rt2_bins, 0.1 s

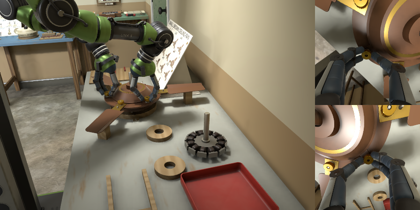R 472 -63 87, 6 -1 -100, 98 -17 6, 16, tips 0 -17 146, 12 16 147, -12 16 147. L 333 32 88, -4 3 -100, 72 -69 -5, 16, tips 0 17 145, 12 -16 147, -12 -17 146. Base. Camera 312 -995 526, 19 87 -45, 97 -23 -4

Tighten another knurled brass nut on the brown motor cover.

0 128 128 128 128 128 104 255 128 128 128 128 128 128 128 128 128 128 128 128 128 128 105 254 128 124 126 128 131 126 128 132 127 128 128 128
